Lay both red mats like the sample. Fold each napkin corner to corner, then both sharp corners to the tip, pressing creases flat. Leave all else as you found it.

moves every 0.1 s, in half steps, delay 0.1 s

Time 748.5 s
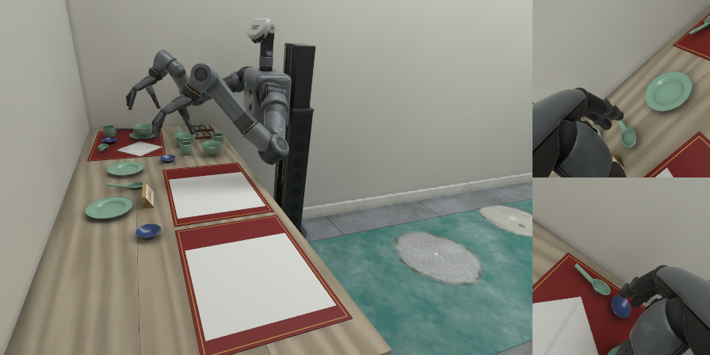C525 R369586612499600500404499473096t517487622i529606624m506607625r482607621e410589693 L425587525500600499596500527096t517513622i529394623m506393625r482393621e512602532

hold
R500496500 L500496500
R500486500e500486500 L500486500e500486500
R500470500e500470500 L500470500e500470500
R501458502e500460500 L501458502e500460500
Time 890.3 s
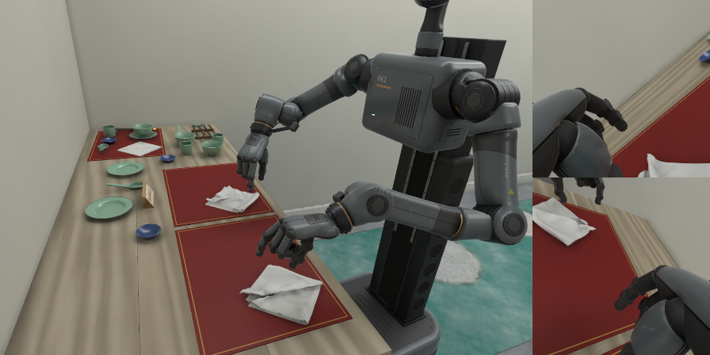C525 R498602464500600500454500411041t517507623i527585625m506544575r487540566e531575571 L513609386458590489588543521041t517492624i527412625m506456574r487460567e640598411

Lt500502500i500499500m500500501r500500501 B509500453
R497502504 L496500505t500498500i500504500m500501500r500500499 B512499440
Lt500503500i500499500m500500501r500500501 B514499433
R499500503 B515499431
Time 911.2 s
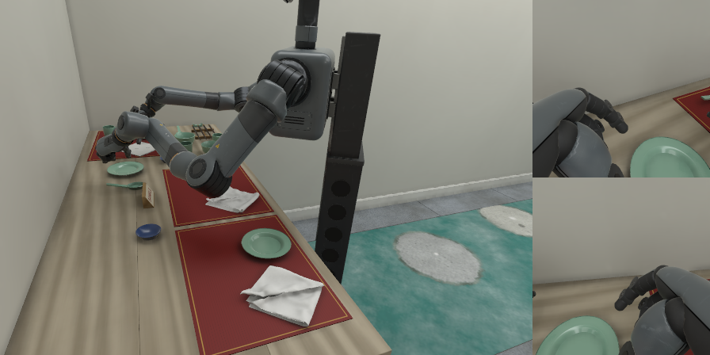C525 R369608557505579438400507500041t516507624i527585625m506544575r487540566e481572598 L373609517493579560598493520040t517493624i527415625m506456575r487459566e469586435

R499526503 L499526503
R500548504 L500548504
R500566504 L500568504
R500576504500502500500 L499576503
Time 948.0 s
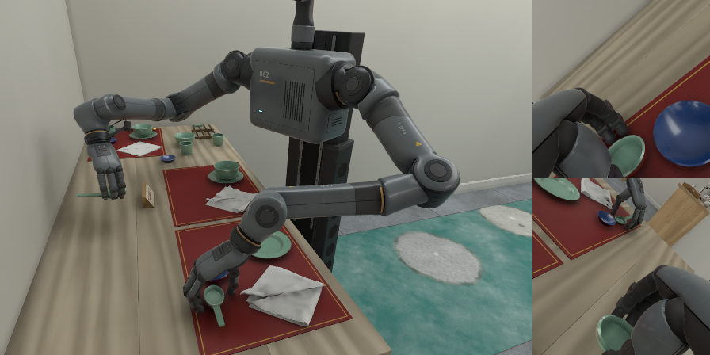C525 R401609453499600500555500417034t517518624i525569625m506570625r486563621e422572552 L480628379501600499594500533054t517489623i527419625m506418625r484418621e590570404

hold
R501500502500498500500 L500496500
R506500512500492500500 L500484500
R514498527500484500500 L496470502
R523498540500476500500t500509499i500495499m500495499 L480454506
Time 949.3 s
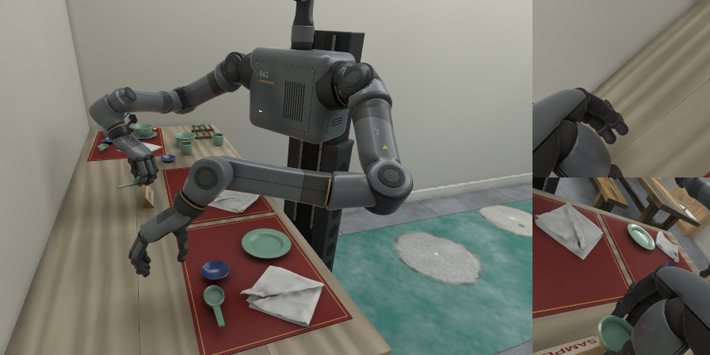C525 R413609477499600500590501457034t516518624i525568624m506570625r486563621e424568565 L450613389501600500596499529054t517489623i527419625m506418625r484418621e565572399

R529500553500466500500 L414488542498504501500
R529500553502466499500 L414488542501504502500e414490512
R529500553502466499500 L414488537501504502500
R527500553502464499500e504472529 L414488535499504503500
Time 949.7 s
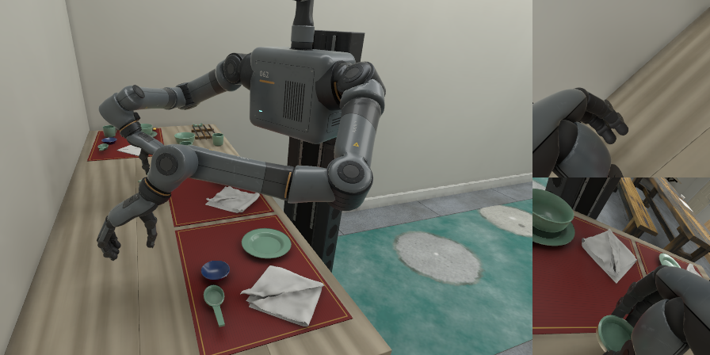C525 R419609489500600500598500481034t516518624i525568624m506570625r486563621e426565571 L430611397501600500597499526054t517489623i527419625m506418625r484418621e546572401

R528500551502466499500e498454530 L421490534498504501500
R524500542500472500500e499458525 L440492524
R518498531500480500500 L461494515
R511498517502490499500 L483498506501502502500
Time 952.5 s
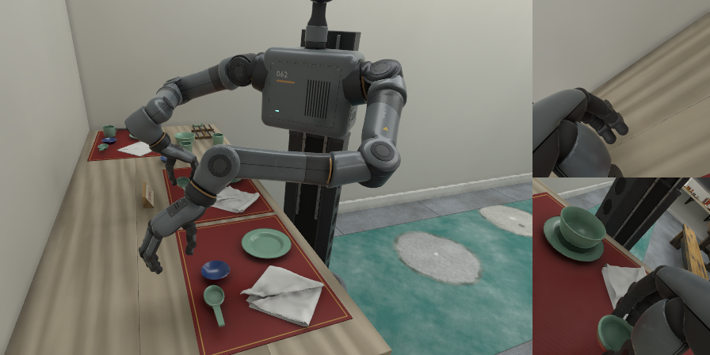C525 R441614483500600501594500535034t517518624i525568624m506569625r486563621e422558558 L458609386500600500587500549054t517489623i527419625m506418625r484418621e566567421

R499572503
R500548500t500508499i500497500m500497499
R500524500t500503500i500499500m500499500
Rt500499500i500501500m500501500r500501500
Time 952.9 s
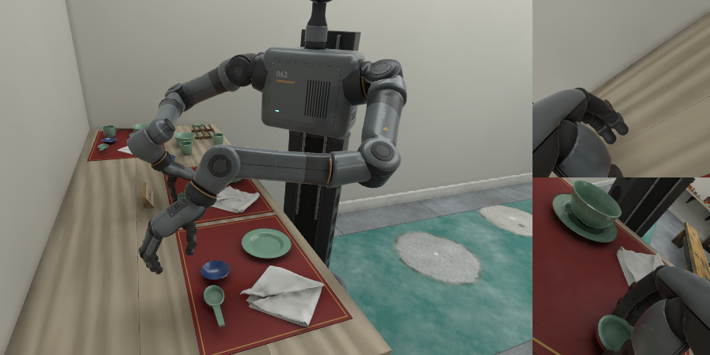C525 R441628483500600501594500534035t517518624i525568625m506570625r486563621e424564557 L458609386500600500587500549054t517489623i527419625m506418625r484418621e566567421

Rt500499500m500501500r500502500
Rt500498500i500502500m500502500r500503500 L498500501
Rt500498500i500503500m500503500r500503500
Rt500495500i501507500m500507500r499507500
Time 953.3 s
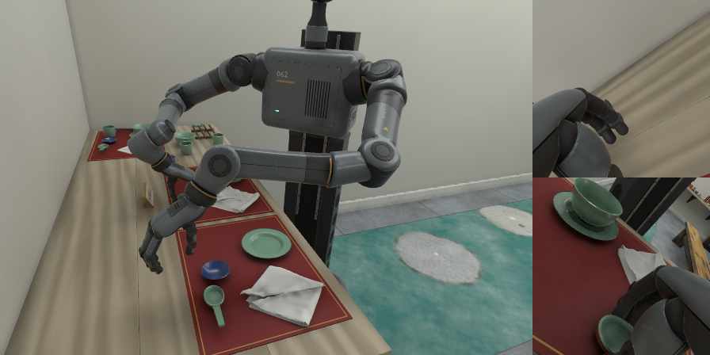C525 R441628483500600501594500535038t517516624i526570625m506572625r486565621e424564557 L457609386500600500587500549054t517489623i527419625m506418625r484418621e566567421

Rt500493500i501510500m500510500r499513500
Rt500496500i501509500
Rt500499500r499511500
hold
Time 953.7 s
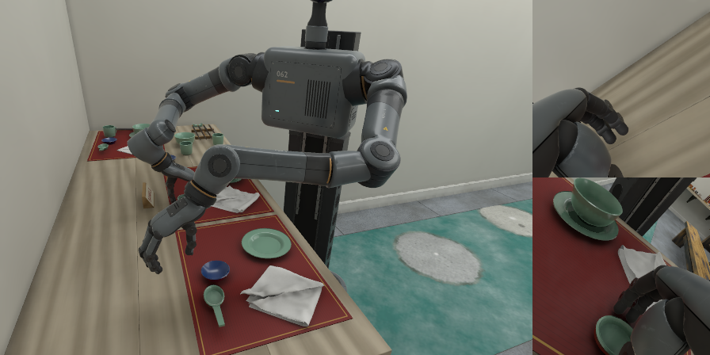C525 R441628483500600501594500534054t517510624i527580625m506581625r485577621e424564557 L457609386500600500587500549054t517489623i527419625m506418625r484418621e565567421

hold
hold
hold
R500482500 Lt500505500i501494500m500495499r500495500
R500462500 Lt500511500i501489500m500490499r499489500
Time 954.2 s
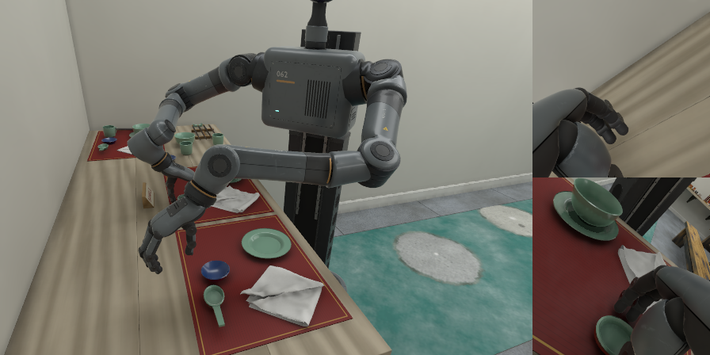C525 R441628483500600501594500534054t517511624i527581625m506582625r484582621e424564557 L457609386500600500587500549054t517489623i527419625m506418625r484418621e565567421

R500436500 Lt500513500i501487500m500487500r499487500
R501418502t500499499i500502500m500502499r500502500
R501428502t500493499i501508500m500507499r499507500
R500452500t500492500i501509500m500509500r499509500
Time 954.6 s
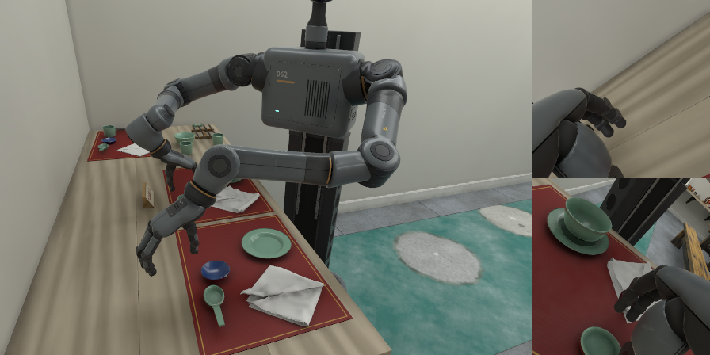C525 R441615483499600500594501534055t517511624i527582625m506582625r484582621e422559558 L457609386500600500587500549079t517501624i528406625m506405625r483405621e565567421

R500476500
hold
R500498500t500499500
hold
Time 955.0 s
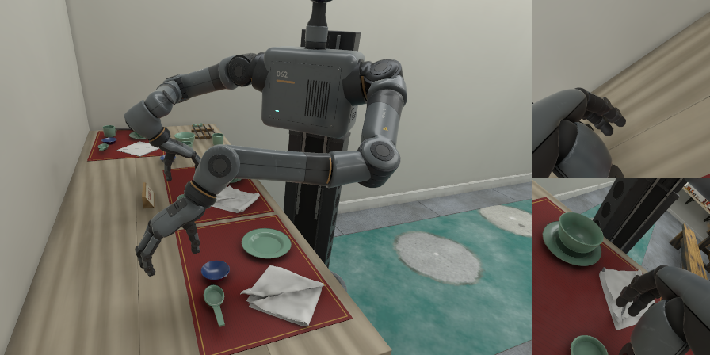C525 R441609483499600501594500535071t517503624i528590625m506591625r483591621e422556558 L457609386500600500587500549082t517502623i528405625m506404625r483404621e565567421

L502498499 B500500499
B499500495
B498500488
L501500502 B496500478
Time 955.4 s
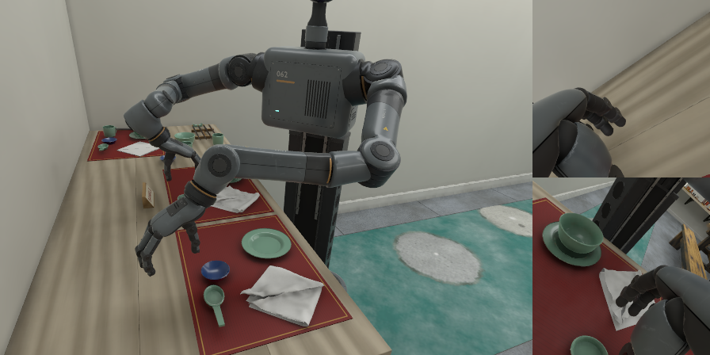C525 R441609484500600501594500534071t517503624i528591625m506591625r483591621e422556559 L457609386500600500587500549082t517502623i528405625m506404625r483404621e565567421

L499500503 B494500469
L497498504 B492500461
L497498504 B491500455
R501500502 B489501448
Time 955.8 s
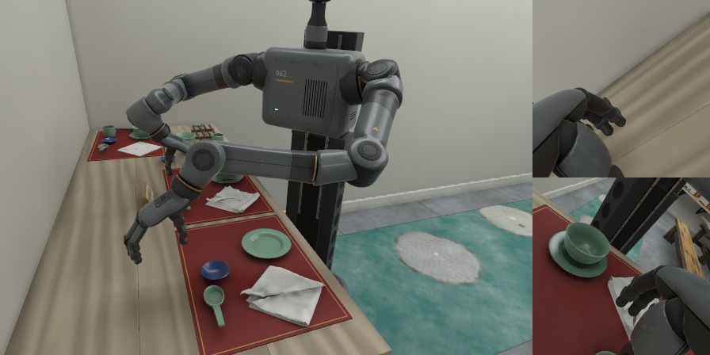C525 R439609494500600501597500526071t517503624i528591625m506591625r483591621e426556571 L447609396500600500591500541082t517502623i528405625m506404625r483404621e557567422

B488501442
R501500502 B487501435
L500498504 B486501431
B485501427
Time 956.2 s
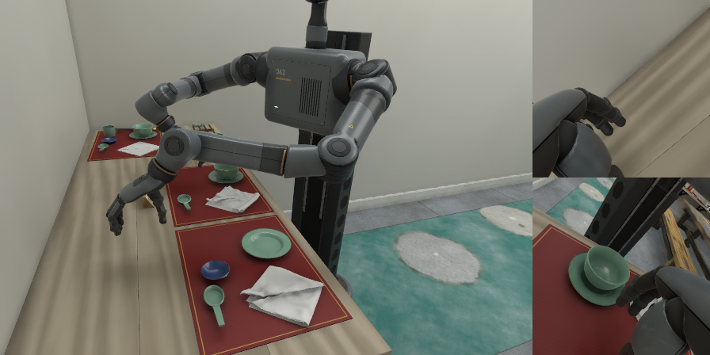C525 R438609518500600501600500509071t517503624i528591625m506591625r483591621e438556595 L428609419500600500597500525082t517502623i528405625m506404625r483404621e542567426

B484501424
B484501420
R501498502 B483501418
B483501416
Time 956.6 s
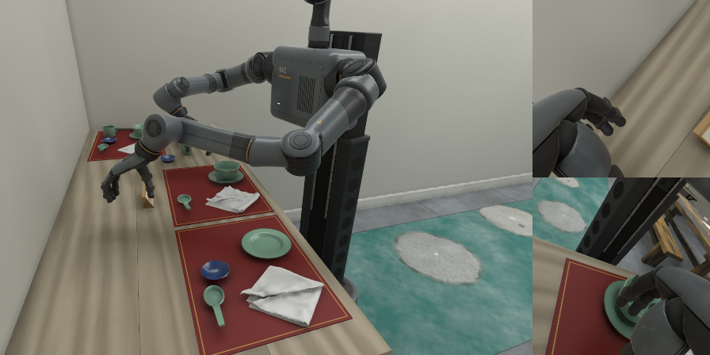C525 R443609548500600501599500486071t517503624i528591625m506591625r483591621e461556623 L411609455500600500600500502082t517502623i528405625m506404625r483404621e523567435

B483502417
B484502419
B484502421
B485501425
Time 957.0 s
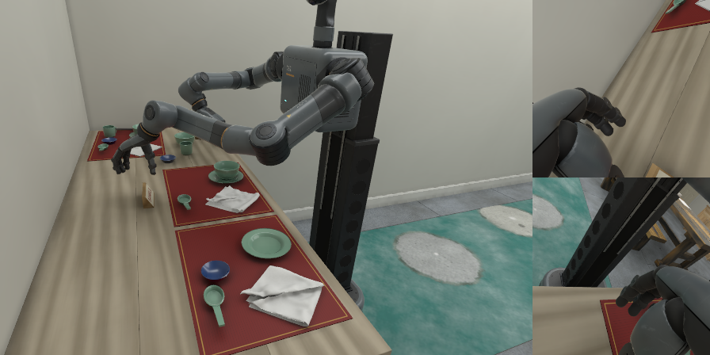C525 R456609579500600501592500462071t517503624i528591625m506591625r483591621e492556647 L401609497500600500597499477082t517502623i528405625m506404625r483404621e505567449

B485501428
R501500497 B486501431
B487501436
L499500498 B488501442
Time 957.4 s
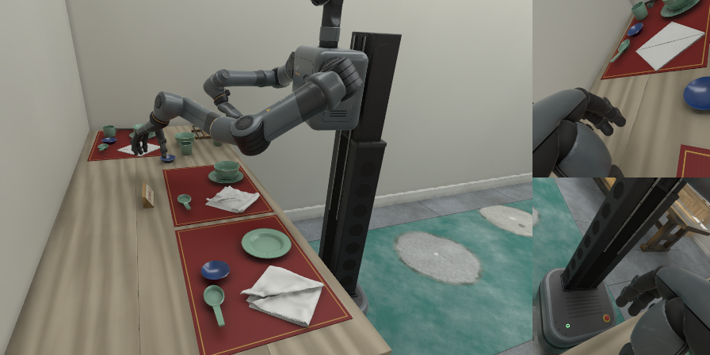C525 R473609603500600501582500442071t517503624i528591625m506591625r483591621e524556661 L402609534500600500590500456082t517502623i528405625m506404625r483404621e492567465

B490501450
B491501457
B493501464
R499500498 L501500497 B494501472
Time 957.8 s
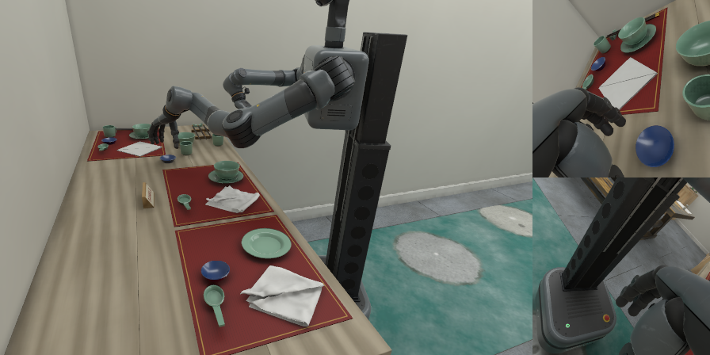C525 R489609617500600501572500430071t517503624i528591625m506591625r483591621e548556667 L408609560500600500582500442082t517502623i528405625m506404625r483404621e486567478

B496501480
L498500496 B498501489
R496500497 L497500495
R496500497
